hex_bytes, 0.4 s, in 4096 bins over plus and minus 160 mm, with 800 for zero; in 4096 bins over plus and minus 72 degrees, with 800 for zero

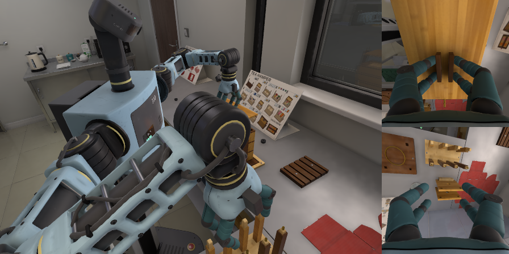R 60 347 228, 22 97 11, 79 -24 57, 59, tips 18 -38 131, 19 38 131, -19 38 131, -19 -38 131. L 131 465 860, 1 100 0, 89 0 46, 25, tips 19 20 130, 19 -22 131, -19 -21 130, -19 20 131. Base. Camera 753, -5 54 84, 100 9 0

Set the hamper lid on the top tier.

8057DA7F17FC7FF80077C8008008008008008008008008008008008008077D695E7F3802801FFF8008008008007C08538007EE80D800800800800800800
